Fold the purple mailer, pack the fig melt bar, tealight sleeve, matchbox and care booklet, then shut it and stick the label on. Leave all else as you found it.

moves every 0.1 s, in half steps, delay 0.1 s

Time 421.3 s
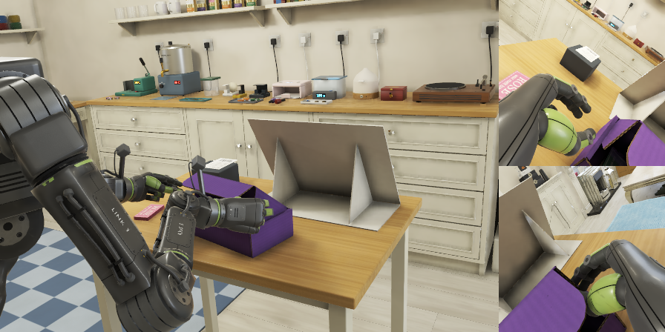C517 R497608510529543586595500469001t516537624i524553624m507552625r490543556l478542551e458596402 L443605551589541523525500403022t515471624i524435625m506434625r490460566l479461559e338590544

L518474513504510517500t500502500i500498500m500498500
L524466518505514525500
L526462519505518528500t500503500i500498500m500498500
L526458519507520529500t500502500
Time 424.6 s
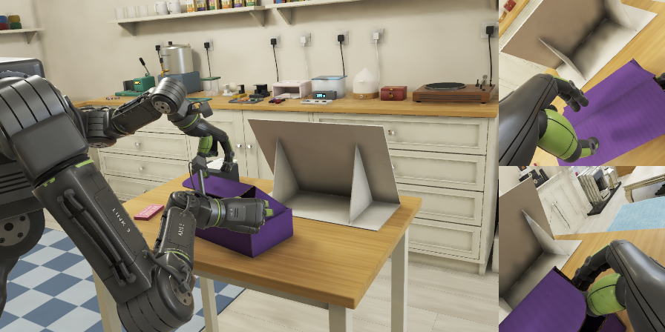C517 R497608510528543586595500469000t516537624i522553625m507552625r490543556l478542551e458596402 L472587530497600497430496429047t515484624i524422625m507422625r490460566l479461559e396560556

hold
L498508499
L498518499499500502500
L500524500
Rt499511497i499494498m500497499 L500520500499498502500
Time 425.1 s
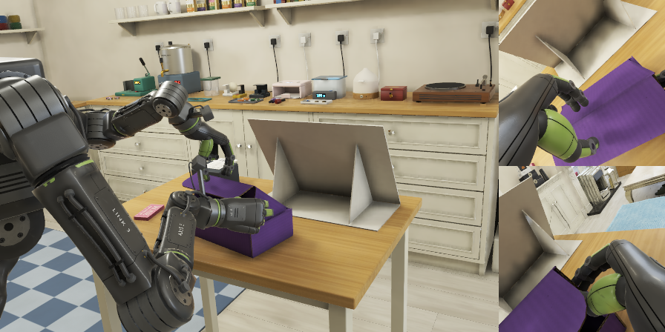C517 R497608510528543586595500469000t516537624i522553625m507552625r490543556l478542551e458596402 L473590530497600497430495429047t515484624i524422625m507422625r490460566l479461559e396561556

Rt500504499i500498499m500499500 L498512499
Rt500499500i500501500m500501500
Rt500497500i500503500m500503500
Rt500495500i500505500m500506500
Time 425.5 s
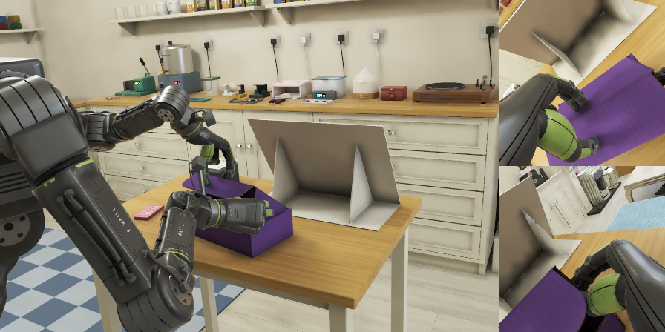C517 R497609510528543586595500469003t516535624i523554625m507552625r490543556l478542551e458596402 L473592529496600496430495428047t515484624i524422625m507422625r490460566l479461559e395563555

Rt499494500i500507500m500509500r500498503l500499504
Rt499498500i501507501l500499503
Ri501504501r500498506l501498505
R497496497r500500504l500500503
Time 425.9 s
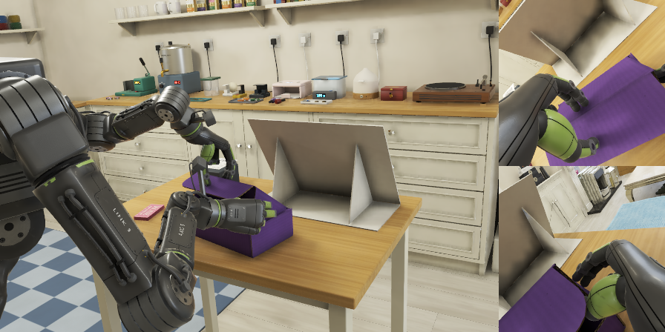C517 R497609510527544586595500469016t515531624i523562625m507561625r490541559l478541554e458596402 L473593529496600496430495428047t515484624i524422625m507422625r490460566l479461559e395563555

R491494492m500501501r500500503l500500503
R484490484r500500502l500500503
R483488480r500500502l500500502
R482488477r500500502
